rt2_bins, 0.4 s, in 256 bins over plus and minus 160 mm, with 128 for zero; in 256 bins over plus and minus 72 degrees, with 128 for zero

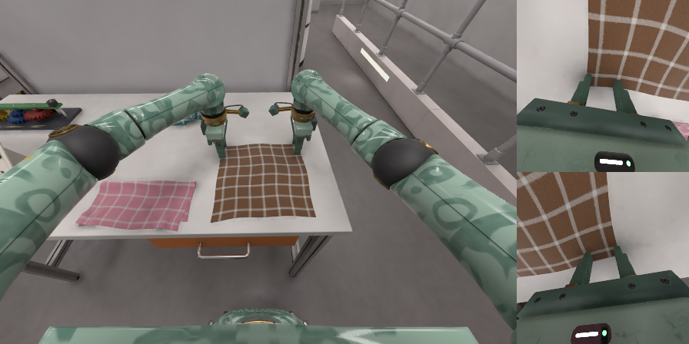R 631 -131 866, -1 -2 -100, 100 1 -1, 40. L 615 122 865, 0 -2 -100, -100 -1 0, 40. Base. Head 0 52. Camera 158 0 1326, 62 0 -79, 0 -100 0

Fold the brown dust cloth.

0 128 128 126 128 128 128 162 128 128 127 128 128 128 162 128 128 128 128 128
